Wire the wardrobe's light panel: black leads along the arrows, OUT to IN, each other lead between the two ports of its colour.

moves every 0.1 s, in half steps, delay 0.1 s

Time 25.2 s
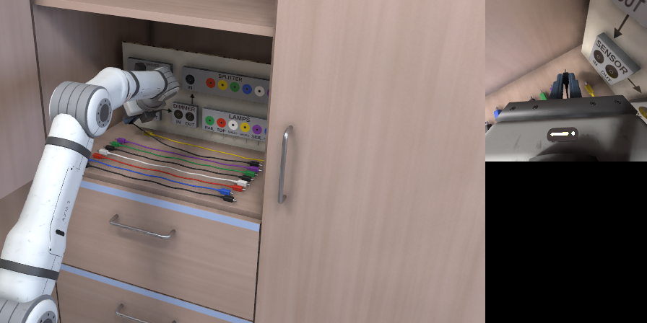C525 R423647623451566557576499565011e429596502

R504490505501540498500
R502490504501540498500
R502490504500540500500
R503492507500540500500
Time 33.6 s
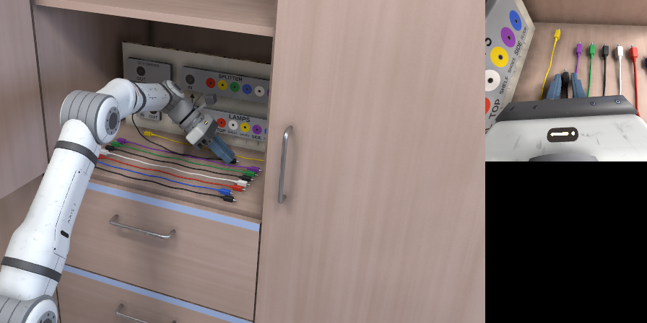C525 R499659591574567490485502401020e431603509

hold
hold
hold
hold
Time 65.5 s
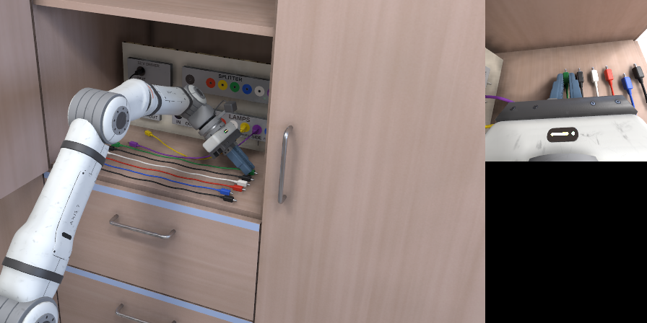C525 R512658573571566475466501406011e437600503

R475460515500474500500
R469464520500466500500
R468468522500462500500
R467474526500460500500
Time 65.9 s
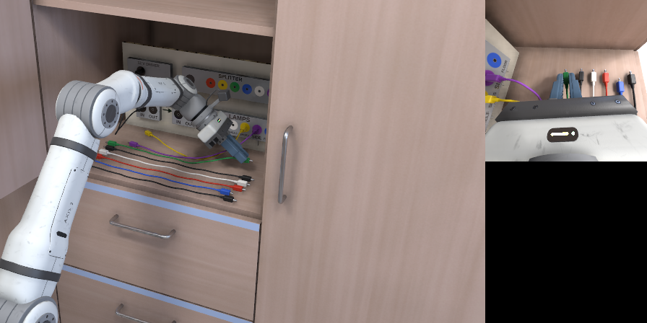C525 R507650576574566488484501401011e433594498

R468478529500460500500
R468480532502460501500
R468482532502460501500
R467484533500460500500
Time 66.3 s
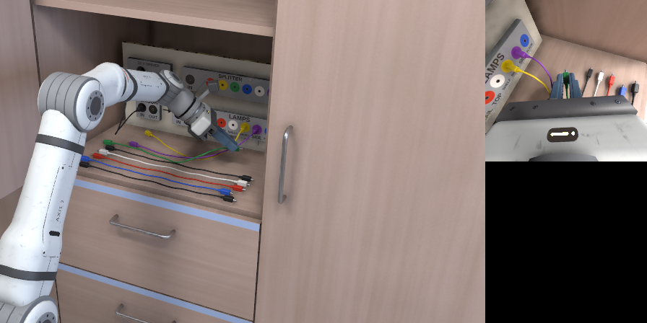C525 R500645582574566510513501401011e428588490

R466488535500460500500
R468488536500460500500
R469488534500460500500
R467490533500460500500
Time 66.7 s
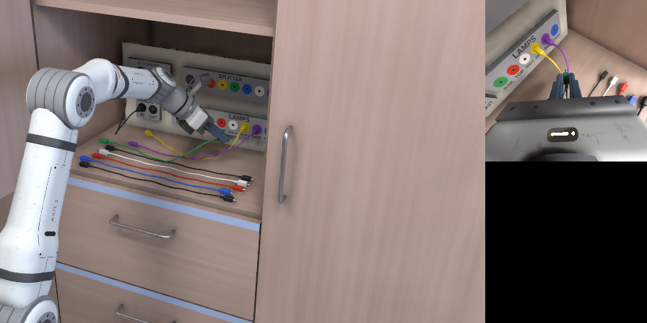C525 R493642590568566531541501409011e426585485

R467492533502460501500
R469492534502460501500
R472496534500460500500
R472498534500460500500
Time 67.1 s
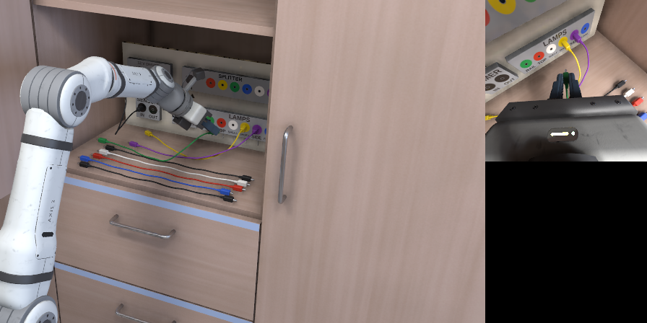C525 R486641597556566550566501425011e425583481

R472502534500460500500
R474506533500460500500
R479510537500462500500
R485510539500466500500
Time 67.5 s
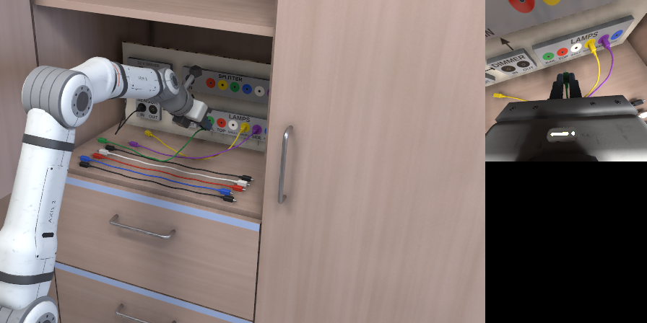C525 R480641604540566564585500447011e426583481

R493510539500474500500
R498506538500480500500
R501504530
R504500519
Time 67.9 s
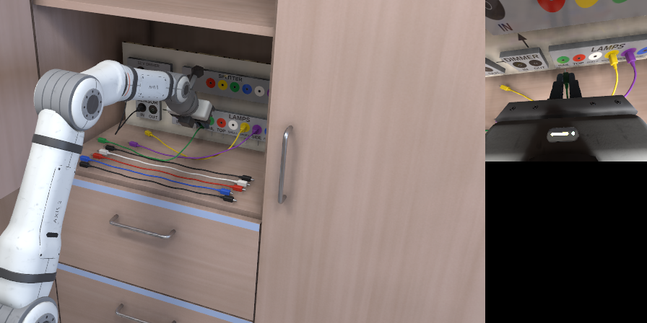C525 R478643612526566570594500465011e430586486

R502500508
hold
hold
hold
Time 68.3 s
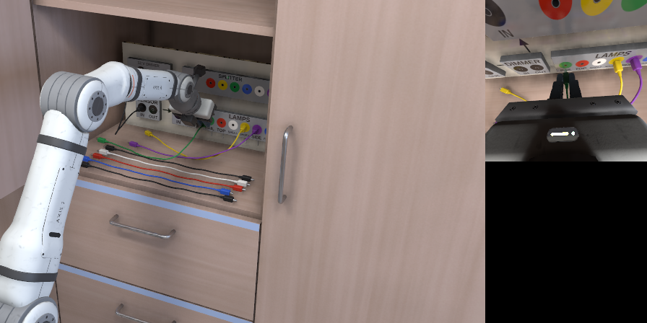C525 R479643615525566571594500466011e431587488

R502498504
R503498509500498500500
R506498516
R507500517
R506500516501500498500
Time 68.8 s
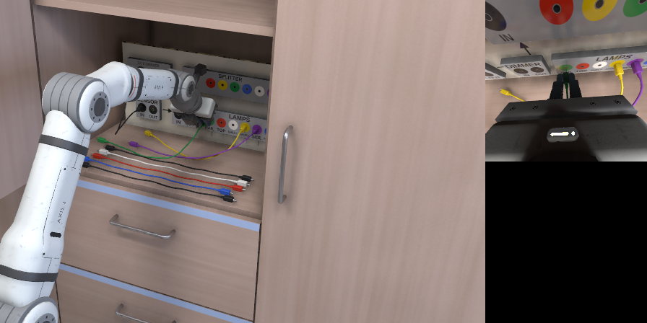C525 R479643617525566571594500467011e431589490

R504500515
R504500515503500499500
R504500512
hold
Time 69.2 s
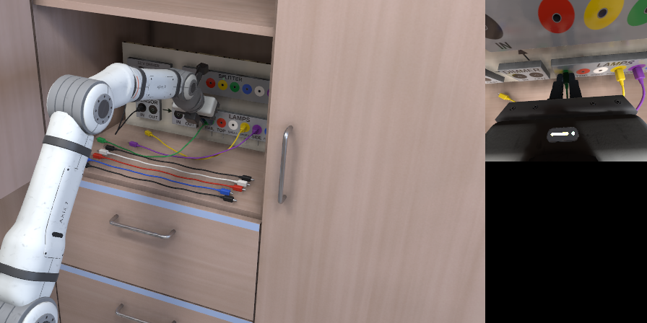C525 R480643619525566571594500467011e432590492

hold
R501498506
R500498500500500500500
R498496499
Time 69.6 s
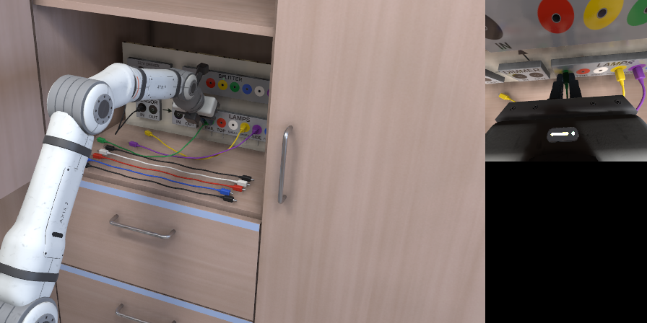C525 R480643619525566571594500467011e432590492

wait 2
R498496499503500499510
R498496499503500499509
R498496499500500500500
hold
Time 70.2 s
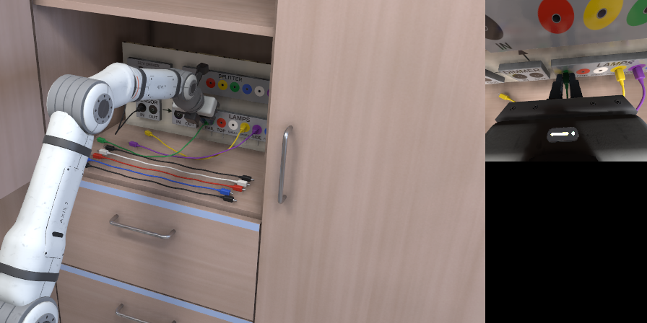C525 R480643619525566571594500466017e432590492

hold
hold
hold
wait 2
R498494496
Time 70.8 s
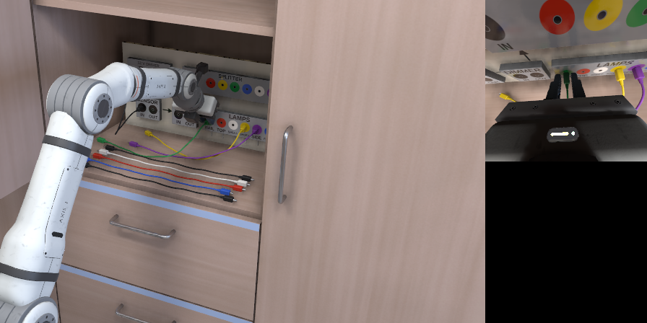C525 R480643619525566571594500466020e432590492

R497488491
R494478484
R496472478500502500500
R499474470500508500500
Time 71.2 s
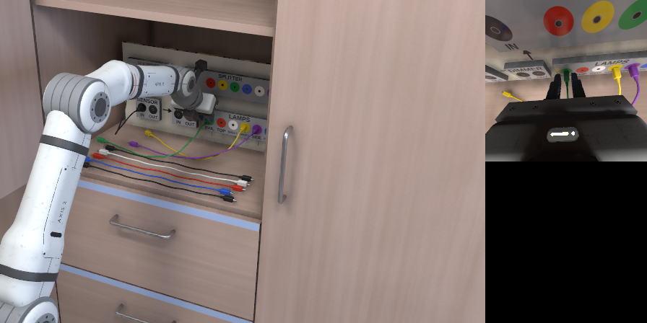C525 R479640616525566571594500466020e431589490

R504484466500518500500
R510496461500528500500
R518506456500536500500
R523512453500540500500
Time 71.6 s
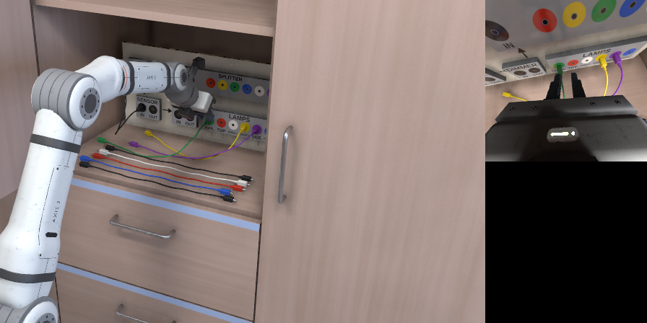C525 R481637609536566566588500452020e429585485

R523514453500540500500
R520514453500540500500
R520512453500540500500
R522512454500542500500
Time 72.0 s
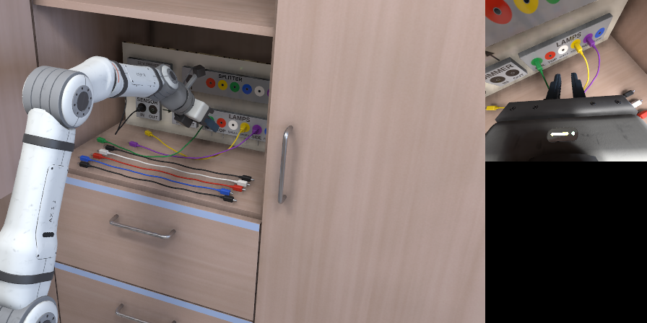C525 R486640599553566553571501429020e426583482

R523514453500542500500
R521514452500540500500
R520514453500540500500
R520514453500542500500
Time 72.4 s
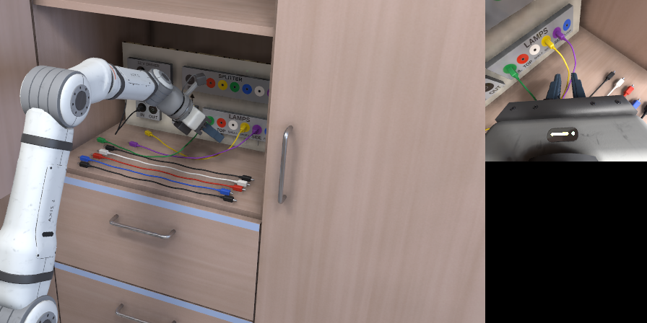C525 R491643589566566536547501412020e425583482

R522514454500542500500
R523514453499540502500
R523514453499540502500
R520514453498540499500
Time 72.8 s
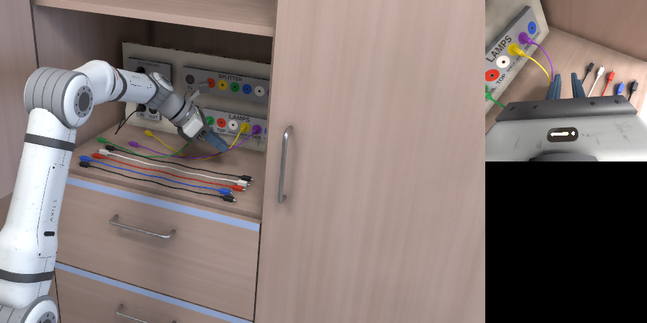C525 R495646579573567515518501402020e426584484

R520514453498540499500
R520514453500540500500
R522512454500540500500
R519514455500540500500
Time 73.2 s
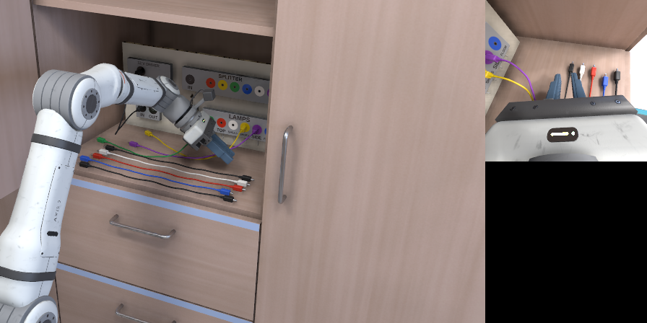C525 R500649569574566493489502401020e428587488

R520512458500536500500
R516510467500528500500
R510506478499518502500
R504502491499510502500
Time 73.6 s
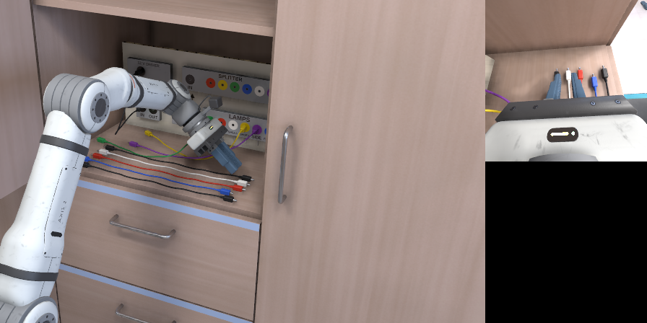C525 R504652562570567476466501406020e431589492

R501500496
hold
hold
R506508499499502497500
R511518495499504497500
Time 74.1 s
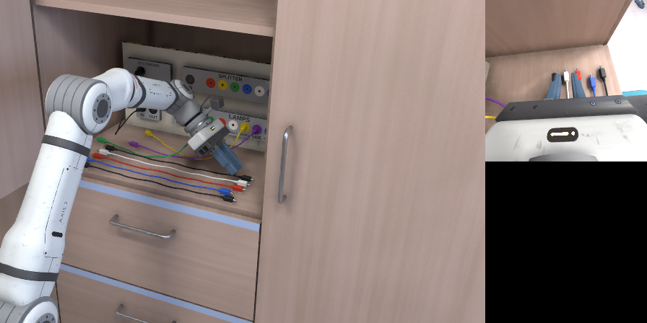C525 R504652561569567473463501407020e432590492

R513528495500506500500
R513530495
R511526495500502500500
R507516497
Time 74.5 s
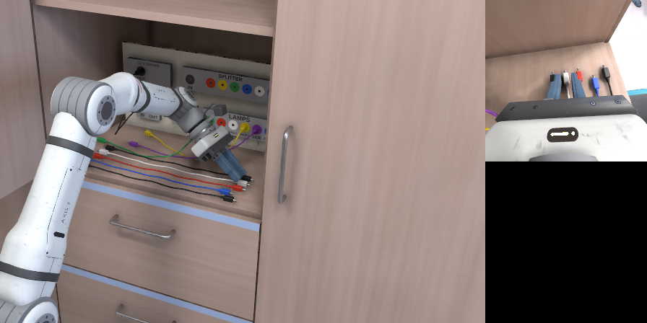C525 R507657560569567471460501408020e433592494

R501506498
hold
hold
R500498500500500500480
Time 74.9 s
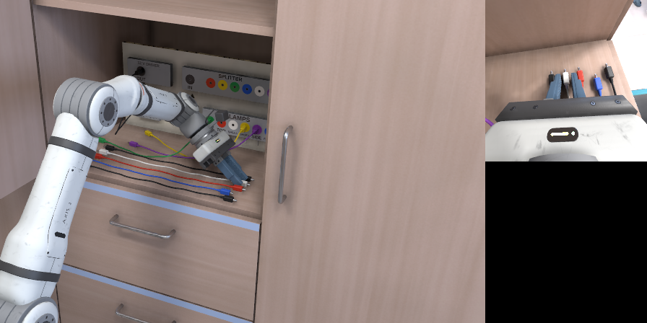C525 R507660560569566471460501408020e434592495

hold
hold
hold
hold
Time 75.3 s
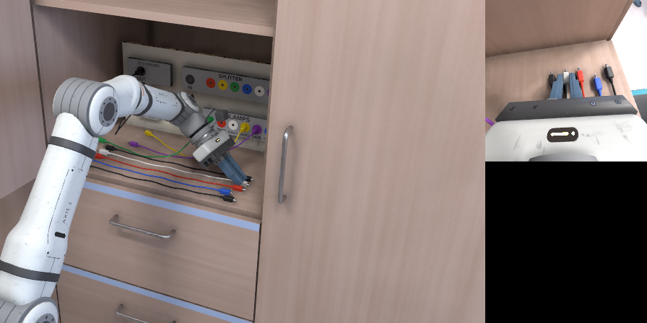C525 R507659560569566471460501408011e434592495

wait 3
R500490500
R499480504500496500500
R495468511500488500500
R492462519500478500500
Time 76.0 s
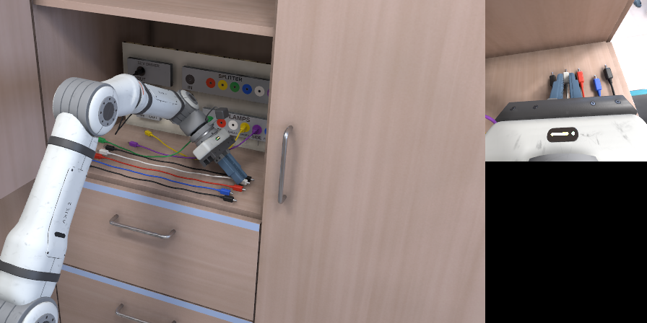C525 R507657560569566471461501408011e434592494

R489464526500470500500
R487470533500464500500
R487476537500460500500
R487478537502460501500
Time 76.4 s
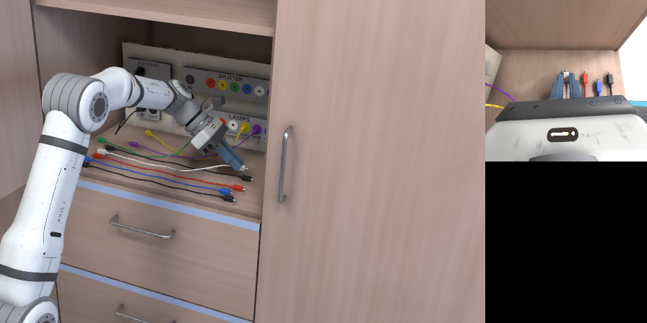C525 R505650565574566486480501402011e430588490

R487478537503460499500
R487482537500460500500
R487482537500460500500
R487484537500460500500
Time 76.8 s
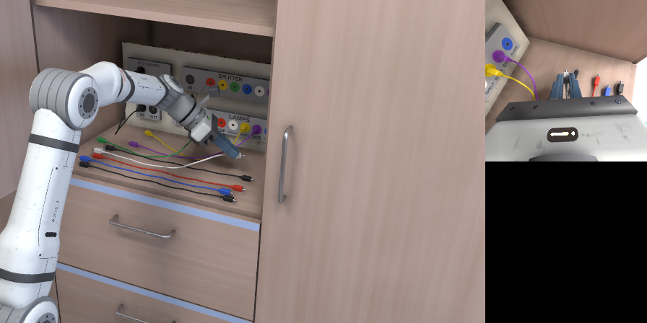C525 R502646573575566508510501400011e428585484

R487484537501460498500
R485486536500460500500
R485486536502460501500
R485484536502458501500
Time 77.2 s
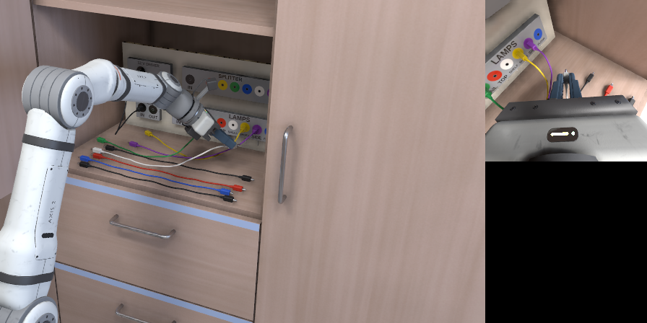C525 R499643581570566529538500408011e427582480

R487486537500458500500
R487490537500460500500
R488494538500460500500
R489498536500460500500
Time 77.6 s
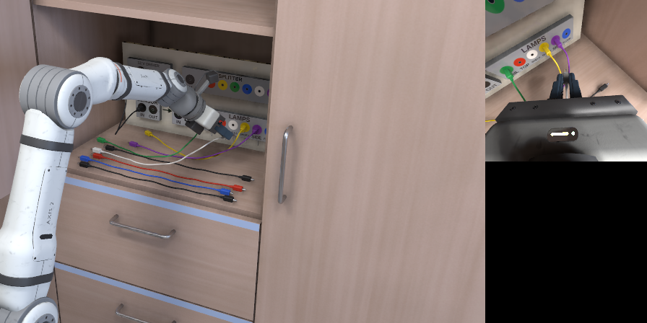C525 R496640589558566548564501423011e427581477

R491502538500460500500
R495506538500460500500
R498512538500460500500
R502514540500462500500
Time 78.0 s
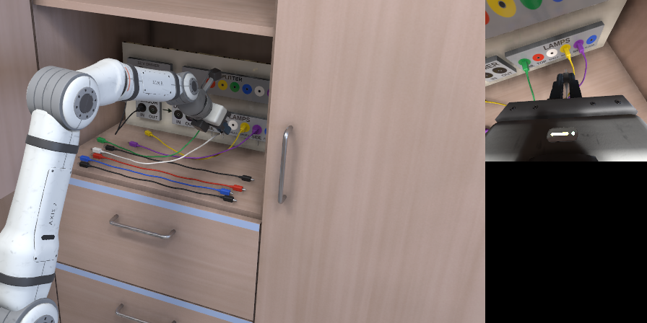C525 R494640597541566563583500445011e430582478

R505510542503470499500
R508508542503478499500
R508504535500488500500
R507502525500494500500
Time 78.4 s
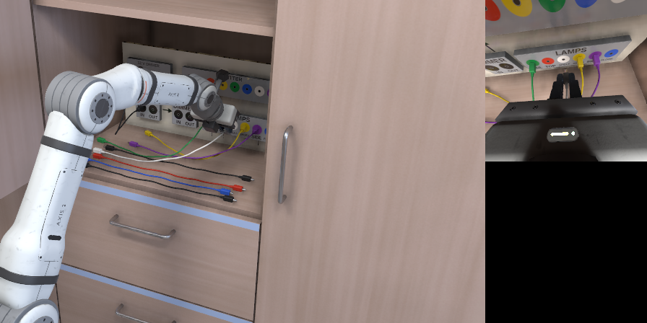C525 R495643605527565571593501464011e436586484

R504500512
R501500503
hold
hold
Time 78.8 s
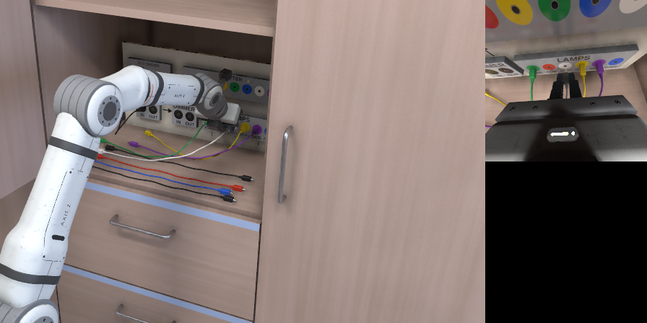C525 R496643609525565572594501467011e437588487

R501498506
R505498511498502499500
R506500516
R506502516
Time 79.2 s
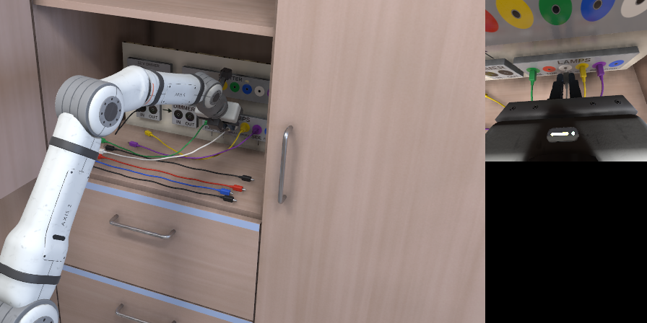C525 R496643610526566571594500466011e438589488

R506500516
R507502515
R506502516
R504502512
